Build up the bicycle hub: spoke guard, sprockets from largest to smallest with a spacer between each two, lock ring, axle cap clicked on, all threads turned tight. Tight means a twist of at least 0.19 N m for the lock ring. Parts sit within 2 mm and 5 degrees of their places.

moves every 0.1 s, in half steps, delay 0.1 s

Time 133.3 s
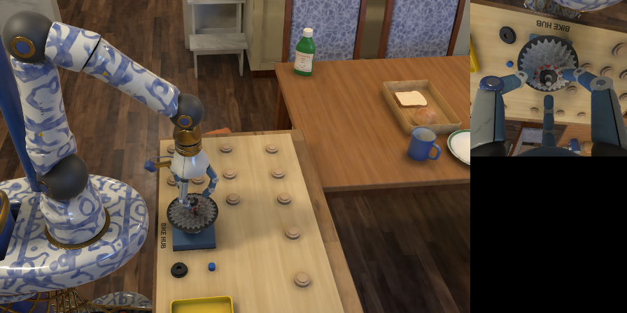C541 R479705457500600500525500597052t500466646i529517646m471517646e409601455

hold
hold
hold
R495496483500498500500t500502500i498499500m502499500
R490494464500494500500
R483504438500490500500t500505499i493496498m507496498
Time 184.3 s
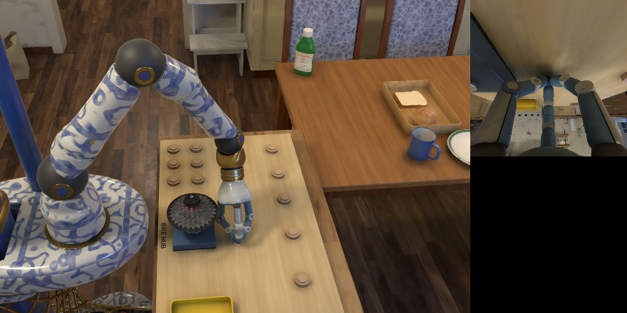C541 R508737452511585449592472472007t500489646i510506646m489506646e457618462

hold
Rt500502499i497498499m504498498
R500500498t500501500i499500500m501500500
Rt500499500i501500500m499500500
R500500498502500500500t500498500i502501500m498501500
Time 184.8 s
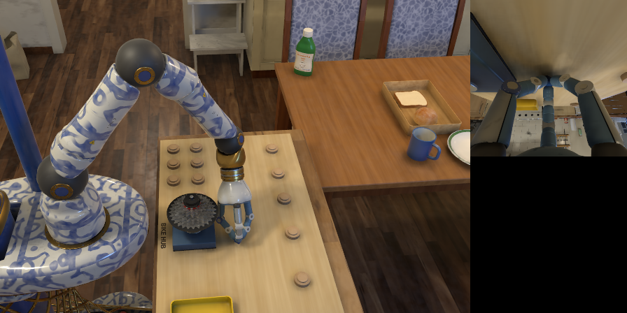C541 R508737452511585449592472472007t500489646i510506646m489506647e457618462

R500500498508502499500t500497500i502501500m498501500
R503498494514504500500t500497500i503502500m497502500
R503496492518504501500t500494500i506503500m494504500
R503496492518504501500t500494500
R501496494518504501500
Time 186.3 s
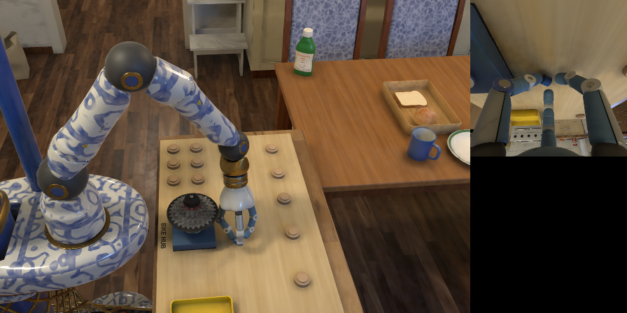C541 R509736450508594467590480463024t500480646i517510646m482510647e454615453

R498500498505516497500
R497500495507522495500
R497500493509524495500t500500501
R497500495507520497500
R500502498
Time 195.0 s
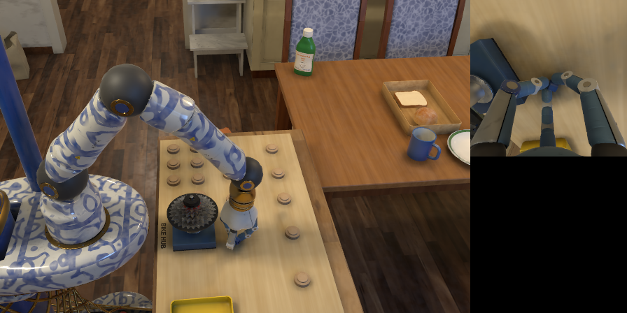C541 R506738450492599509569512428010t500491644i515506646m486505645e455617436

Ri498503501m501504501
Ri497502500m502503501
Rm503502500
Ri496501499
Ri496501499m504501499
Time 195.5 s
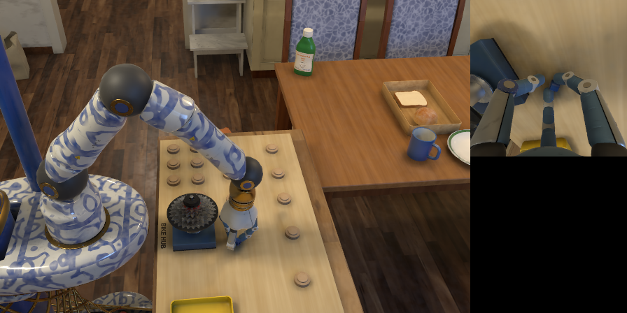C541 R506738450492599509569512428018t500485646i515508647m485509648e455617436

hold
hold
R500498500i495500499m504500499
R500496498m505500498
R500490498i495499498
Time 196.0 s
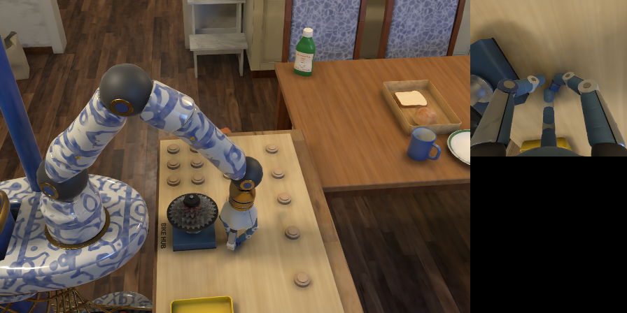C541 R506738450492599509569512428018t500484646i515509648m485509648e455617436

R503488496
R502492498i494499497m505499498
Ri494498497m506499498
hold
hold
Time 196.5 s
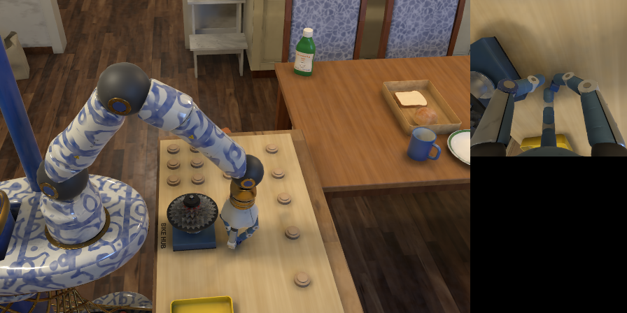C541 R507736450492599509569512428017t500484646i515509647m485509647e454617436

hold
R503498496511504504500m507498497
R503496494521510508500i493499497
R503496492527512511500
R503498494528512511500m508499497
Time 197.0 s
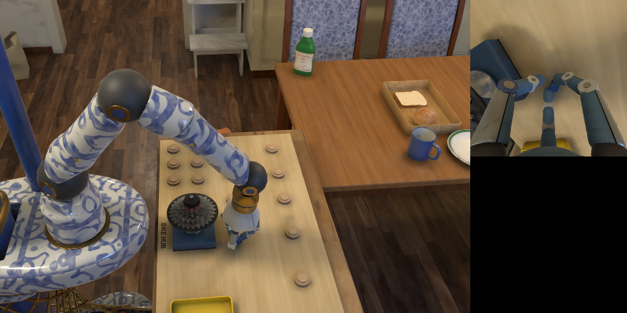C541 R507735449489598518565521427017t500484646i515508647m485508647e455618432

R505498493530512511500i493499497m508499497
R505500493530514513500
R505500493532514516500
R505500493532514516500m509499497
R505500493532512516500i493498498
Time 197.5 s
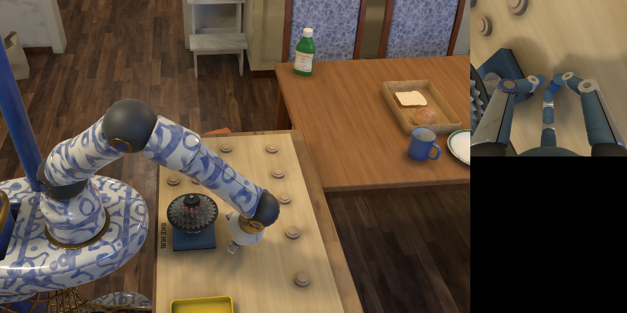C541 R508735448480587546552549430017t500484646i514508647m485508647e458625420

R505502495533512518500i492498498
R505504495533512520500
R503504492531512520500i491498497m509499497
R503504494529510519500
R505504495529510519500i491499496
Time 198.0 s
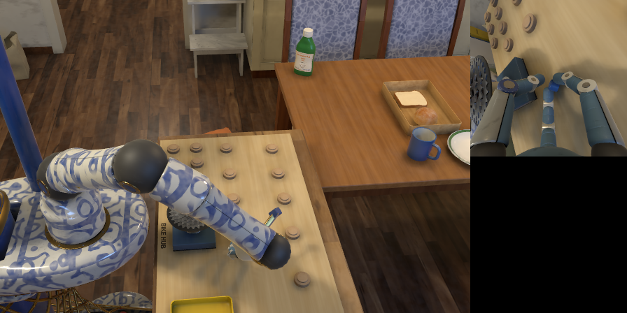C541 R509734447473566570534575443016t500484646i515508648m486508647e463639408

R505504495529508519500
R503506494527506519500m509499496
R503506496525506519500i490499496
R503506496522506516500
R502502498515504509500i490499495
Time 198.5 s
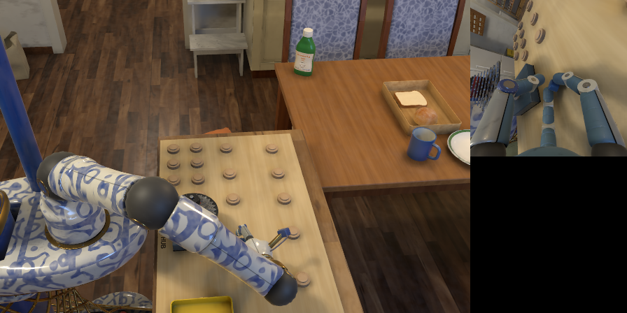C541 R510735446469544584517590459016t500484646i515508647m486508647e468654400

hold
Ri490499495m510499496
hold
Ri489499496
R500502500496500499500
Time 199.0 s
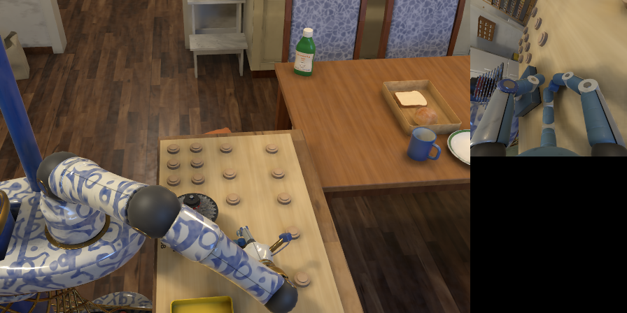C541 R510735446469537587513593465016t500484646i515508646m486508647e468658399

R500504502492500499500
R498504502492500499500
R500504502494500499500m510500496
R500504500
R500504500i488498496m511500496
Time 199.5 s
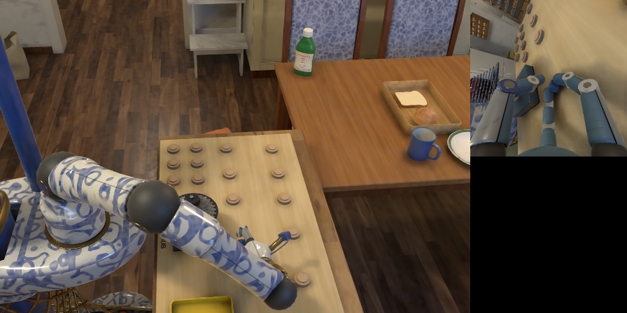C541 R510736447469542585514591460016t500484646i515508647m486508647e468656400

hold
R500502500e497504493
R500500500e500500500
hold
hold
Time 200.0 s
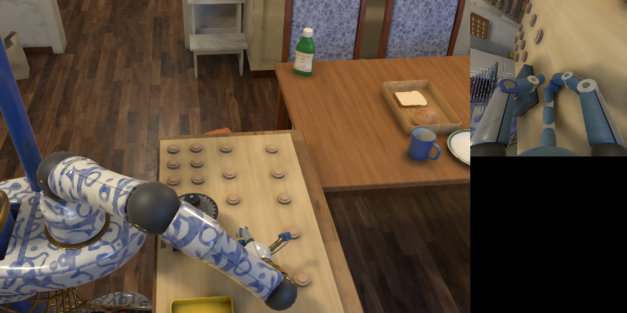C541 R510737446469542585514591460016t500484646i514507647m486508647e468657399

hold
Ri487500495
hold
Rt500498500i489501495m510501496
Rm509501496
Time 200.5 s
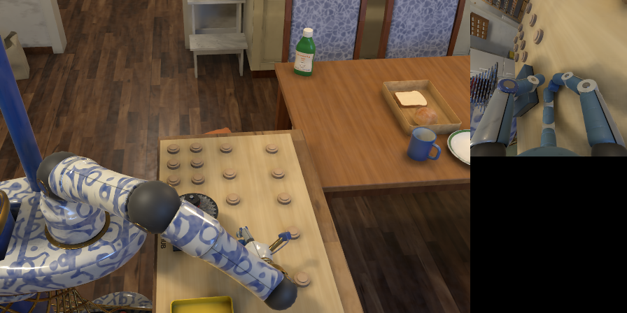C541 R510737446469542585514591460016t500484646i514508647m486508647e468656400

Ri490501495
hold
Rm509501496
Ri491501496
Rt500498500i492502496m507502496
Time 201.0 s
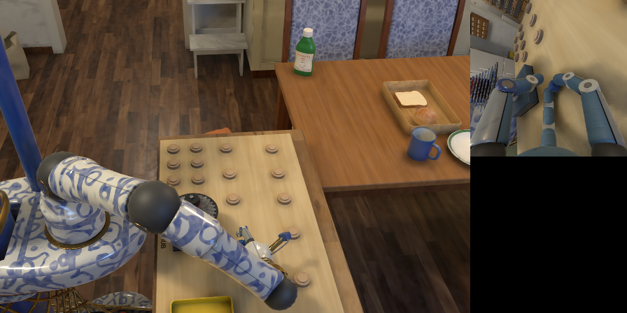C541 R510737446469542585514591460018t500482646i514509646m485509646e468656400

Ri493502497m507502497
Rt500497500i495503497m505503497
R500498500i496503498m504503498
Rt500496500i498504498m501504498
R500498500i499504499m501504499
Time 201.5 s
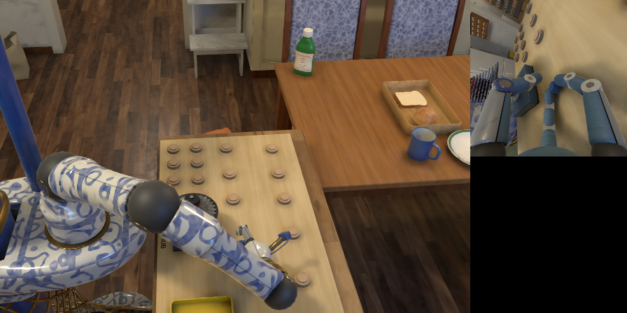C541 R510736446469542585514591460022t500479647i515511645m485511645e468656400

R500498500i500503500m500503500
R500498500i501503501m499503501
Ri502502501m499502501
Ri502502501m498502501
Ri503501501m497501501
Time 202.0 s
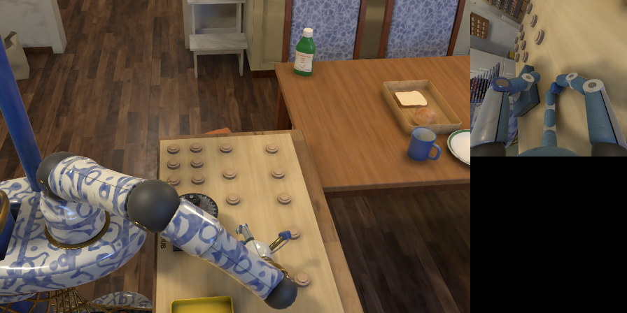C541 R510736446469542585514591460027t500477647i516513645m483513645e468656400

Rt500498500i505502501m495502502
R500498500i506502502m495502502
R500496500t500497500i507503501m493502501
R500494500i507502501m494502501
R500492500i503500500m498500500
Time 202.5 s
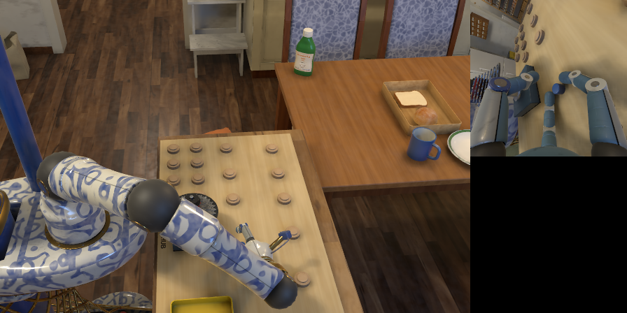C541 R510735446469542585514591460037t500474647i523515647m477515647e468655400

R500488500i500498500m500499500
R500486502
R500482502
R500482500494500497500m501499500
R500484498481500493500
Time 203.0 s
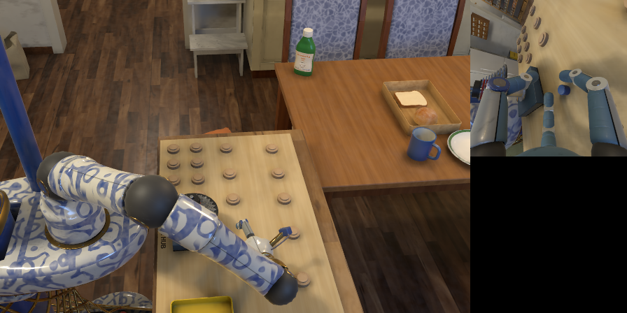C541 R510732447469542585514591460039t500473647i524514647m476514647e467653400

R498486500469500490500
R498488502464500487500
R500490502458500486500
R500492502454500486500
R500492502452500483500t500504500i496498500m503498500
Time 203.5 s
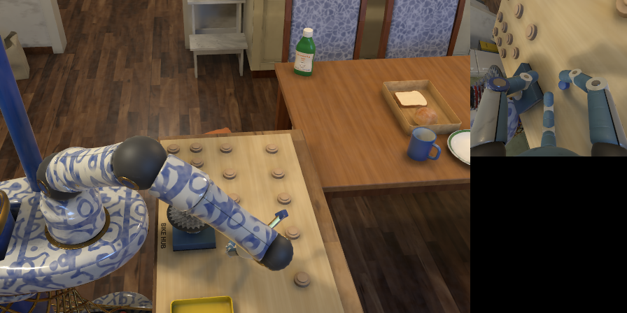C541 R510730446475569568523572435038t500473647i524513647m477514647e463637409

R498494502450500483500t500505498i493496497m507496497
R498496502450500483500t500501500i499500500m502499500
R499500504450500483500t500503499i496498498m505497498
R499502504452500483500t500509497i489494495m511493495
R499502504454502486500t500499500i500500501m500500501
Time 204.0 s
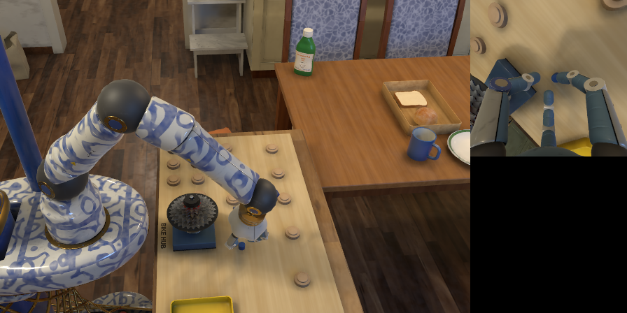C541 R510730446489594531531533411027t500478646i519511645m482511645e455620427

R498504502458502486500t500504499i495497499m505497498
R500506502464500487500t500495502i506504503m493504503
R500506502473500491500t500497502i504502502
R500502502487500496500
hold
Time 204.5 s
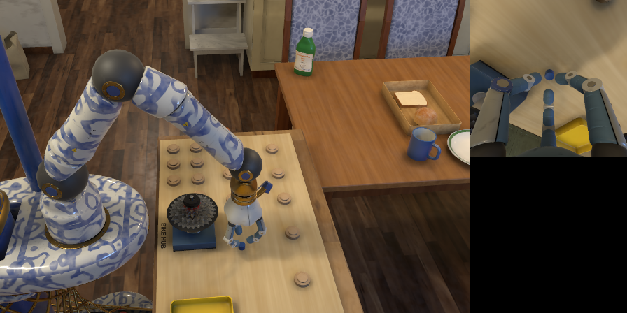C541 R511732446500600501532501405027t500478646i518511646m482510646e451614442

R500500500498500500500
hold
hold
R500518500
R500536500
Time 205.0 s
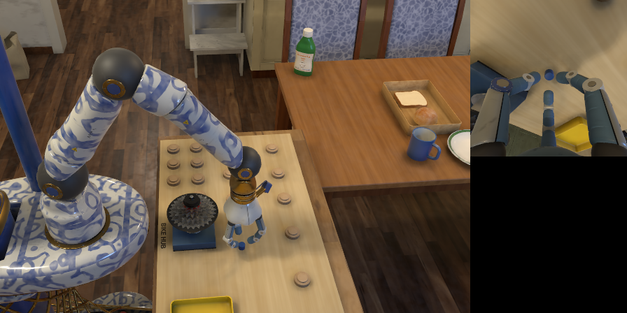C541 R511732446500600500532500405029t500477647i519511646m480511646e451613443

R500534500
R500518500500498500500
hold
R500502500
Rt500503500i498499500m502499500
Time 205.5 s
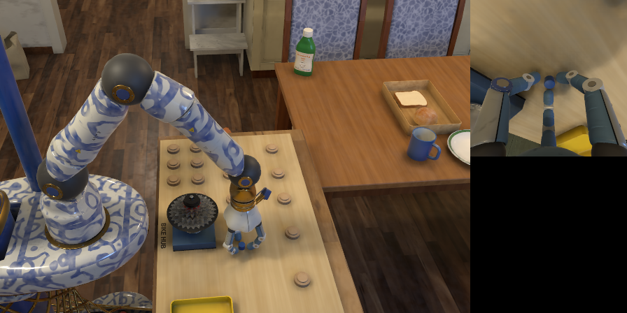C541 R511738446500600500533500406029t500477647i519511646m480511646e455616443

Rt500505500i496498500m504498500
Rt500506500
Rt500505500i496498500m504498500
Rt500505500i496498500m504498500
Rt500505500i496498500m504498500
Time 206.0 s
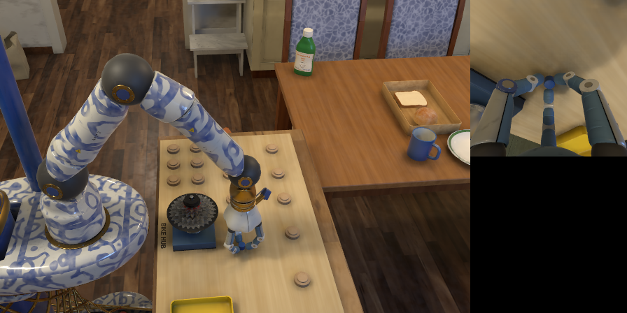C541 R510738446500600500533500406019t500483647i515509647m484509646e455616443

Rt500505500i496497500m504498500
Rt500503498i497498498m503498498
Rt500508495i489493493m510494494
Rt500514492i482489488m517490489
Rt500516491i480489487m519489487
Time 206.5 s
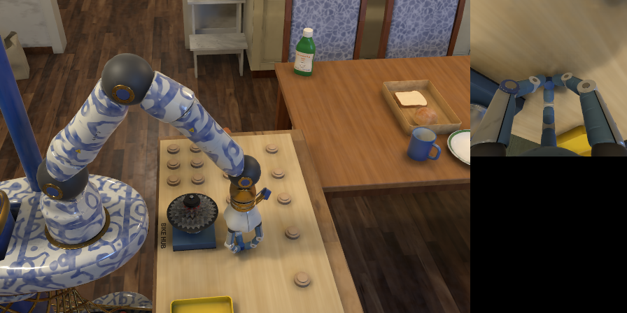C541 R511738446500600500533500406013t500486646i513507646m487508646e455616443

Rt500515492m519489488
Ri481490488
hold
hold
R500480500500492500500
R498458500500482500500
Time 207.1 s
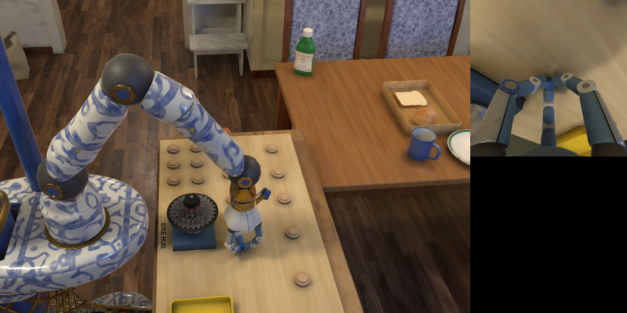C541 R510738446500600500533500406012t500487646i512507646m487507645e455616443

R491432503500476500500
R484416507500472500500
R472408511502466500500
R459410515502464502500
R448416519500462502500
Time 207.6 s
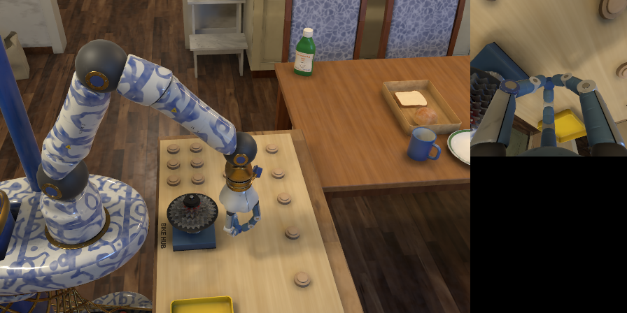C541 R507720447501600500553499416012t500487646i512507646m487507645e441608444

R437422523500462502500
R428432526500462502500
R422444529502464502500
R422464529502466502500
R430484526500468502500
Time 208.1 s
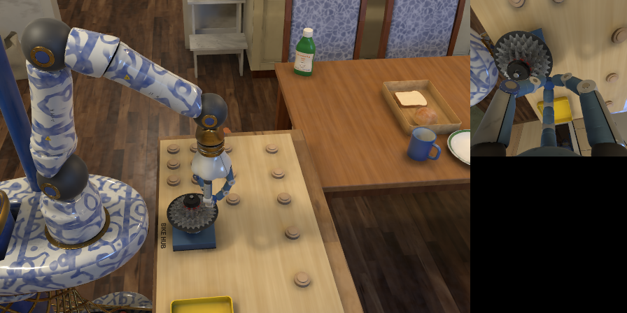C541 R490701453501600500579499438012t500487646i512507646m487507645e417601450

R452504518500472502500
R474518510502478502500
R489518502502488502500
hold
hold
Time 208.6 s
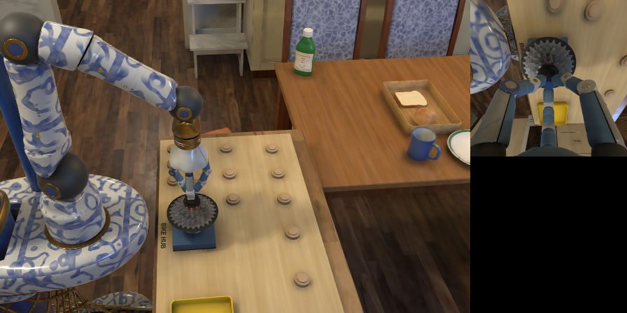C541 R479701457500600500590500457012t500487646i512507646m487507645e407601453

hold
hold
R500504498
R498508498
R498508500
R500508500
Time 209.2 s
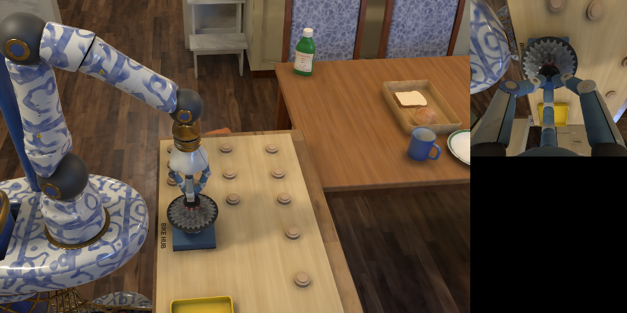C541 R479703456500600500590500457012t500487646i512507646m487507645e407601453

R502508500
R502508500
R500508500
R500506500
hold
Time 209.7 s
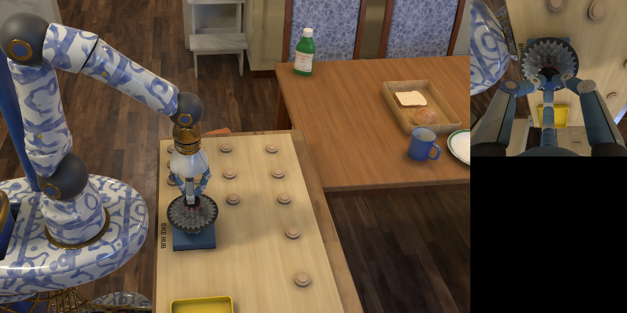C541 R479705457500600500590500457012t500487646i512507646m487507645e409601452

hold
Rt500508496i490494495m510495495
Rt500499500i499500500m501500500
Ri501500500m499500500
Rt500498500i501501500m499501500
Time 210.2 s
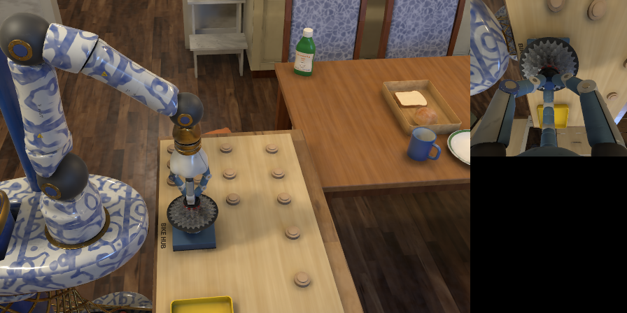C541 R479705457500600500590500457014t500486646i513508646m486508646e409601452

Rt500498500i502501500m499501500
Rt500498500m498501500
Rt500498500i502501500
Rt500498500
Rt500497500
Ri501501500
R500496498
R500490498i501500500m499501500
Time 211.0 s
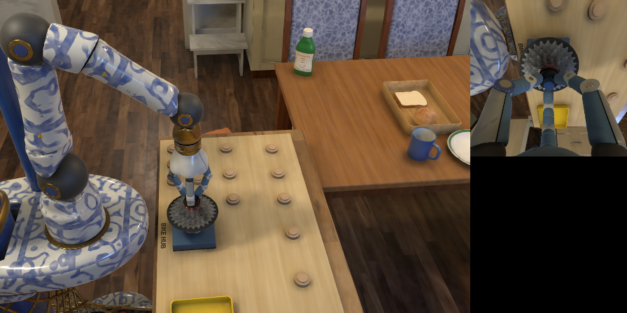C541 R479705457500600500590500457022t500481646i516510646m484509646e409601452

R500484498
R500482500i501500500
R500486500t500504500i496498500m503498500
R500490500
R500494500t500504500
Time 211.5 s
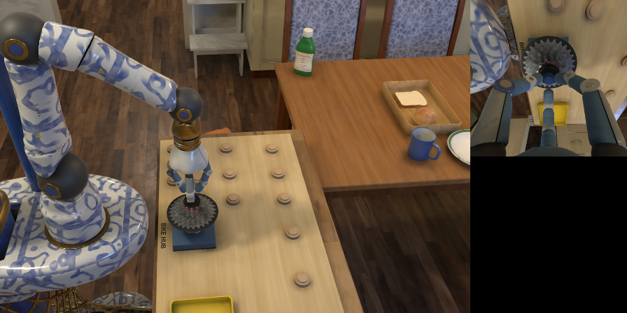C541 R479702456500600500590500457022t500481646i517510646m483510646e407601453

R500496500t500504500i496498500m503498500
Rt500504500i496498500m503498500
Rt500504500i496498500m503498500
R500506500t500504500i496497500m504498500
R500512500t500504500i496497500
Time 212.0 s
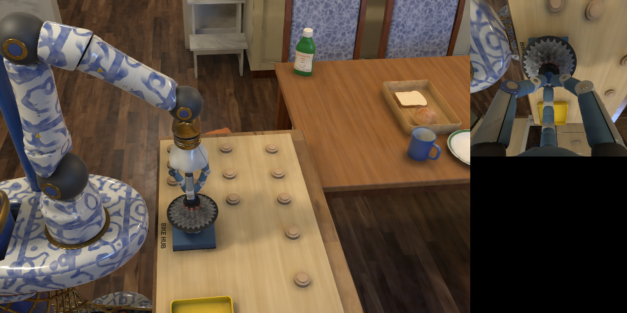C541 R479701456500600500590500457008t500488646i510506647m488507646e406601453

R500514500t500504500i496497500m504498500
R500514500t500504500i499500500m504498500
R498520498t500499500i500501500
R498528498t500500499i498500499m501500500
R498528498t500510495i485492492m513492492
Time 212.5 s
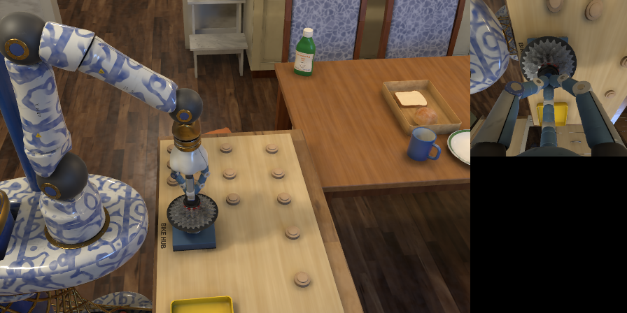C541 R479702456501600500590499457003t500492646i509504647m491505647e408601452

R498528500t500520488i474486481m524486482
Rt500526483i467482472m532482473
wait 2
R498518498t500523486i470484477m528484478
R498508500t500520488i473486480m525486481
R498500500t500518490i476487483m523487484
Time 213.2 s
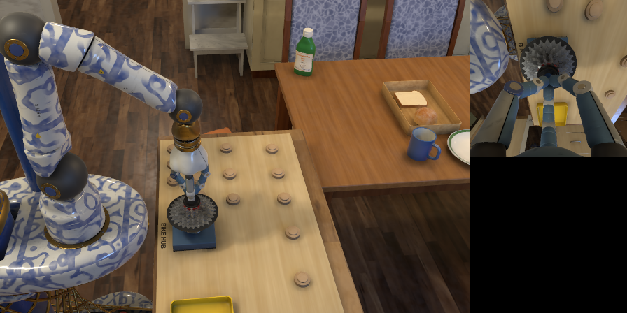C541 R479702456501600500590499457003t500492646i509504646m491505646e407601452

R498492498t500517490i477488484m522487485
R498490498t500510493i484491489m515491489
Rt500497498i497499496m502499496
R500498500t500486502i510505501m490505502
Rt500487503i511507502m489506503
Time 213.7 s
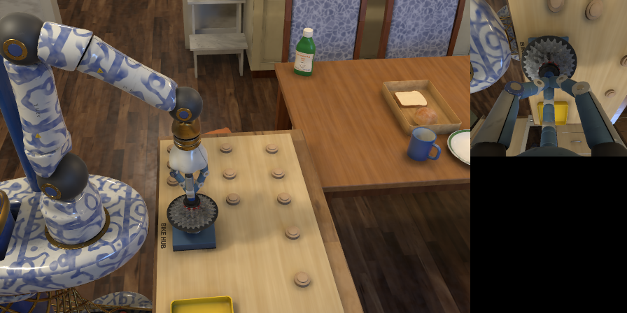C541 R479701456500600500590500457000t500493644i506503645m494504644e407601453

Rm491505503
Rt500496501
hold
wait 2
R500502500
R500510500
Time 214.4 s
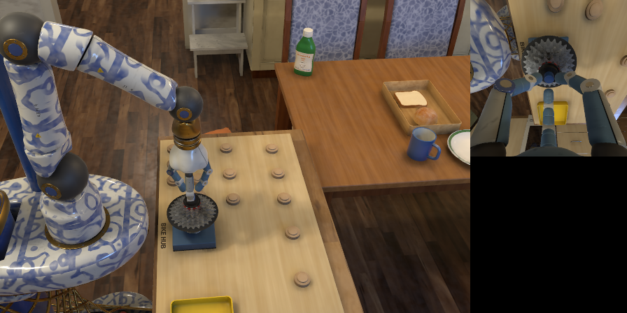C541 R479701456500600500590500457023t500480647i517510647m483510647e407601453

R500518500
R500518500
R502512500
R500506500
hold
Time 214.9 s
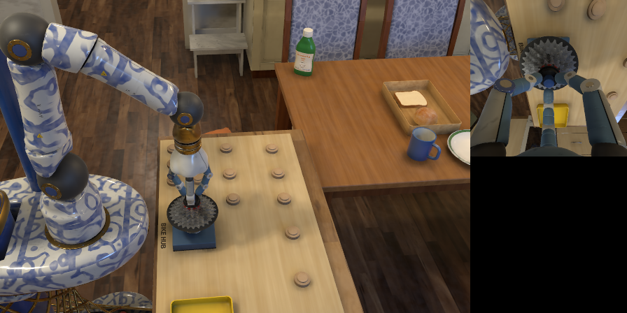C541 R479704456500600500590500457024t500480647i517510647m483510647e409601452

R500500500
Rt500504500i497498500m503498500
Rt500506500i495497500m505497500
hold
Rt500506500i495497500m505497500
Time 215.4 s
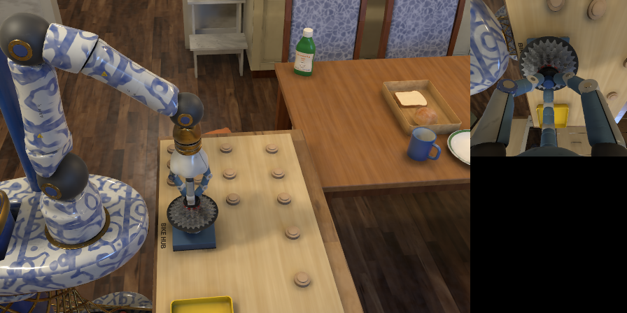C541 R479705456500600500590500457017t500484647i514508647m486508647e409601452

Rt500502499i498499499m502499499
Rt500507496i492495495m508495495
Rt500511493i486492491m514492491
Rt500514492i483490489m517490489
Rt500513493i484491490m516491490
R500498500t500513494
R500496500
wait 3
R500496500t500507497i492495496m508495496
R500494500t500500499i499500500m501500500
Rt500499500i501500500m499500500
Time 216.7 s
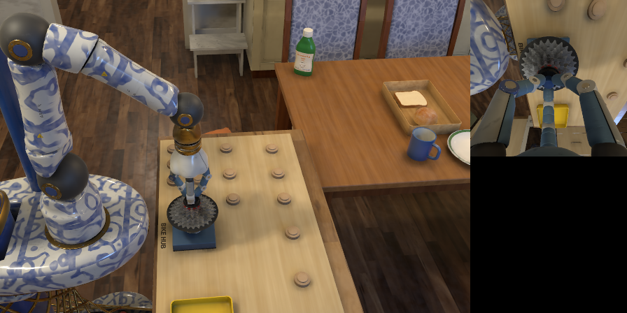C541 R479705456500600500590500457012t500486647i513507646m488507646e409601452

R500492500t500501500i500500499m500500499
R500480500t500500499i500500499m500500499
R500462500t500499499i501501499m500500499
R496438499t500493500i506504500m494504500
R492420499t500487500i511506500m489507500e458502517
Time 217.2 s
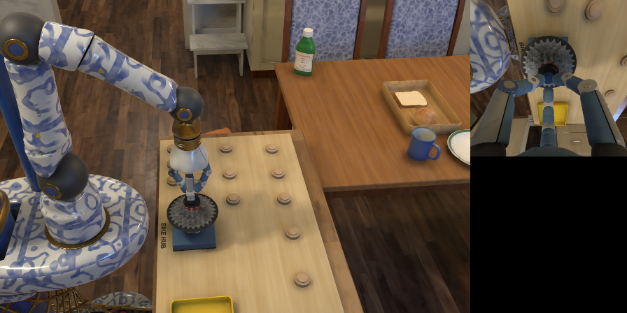C541 R479700456500600500590500457015t500484646i514508646m487507646e406601453

R486418498t500483501i515508501m485509501
R484428499t500484500i515508500m485509500
R486444498i510506500m489506500
R490462498
R496482499t500498500
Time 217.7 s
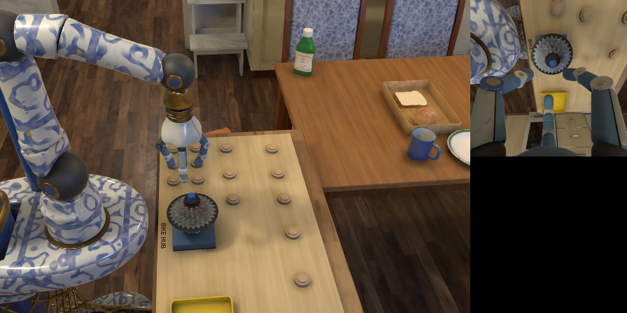C541 R476681456500600500590500457055t500464647i531517646m470518646e396602456

hold
hold
hold
hold
hold
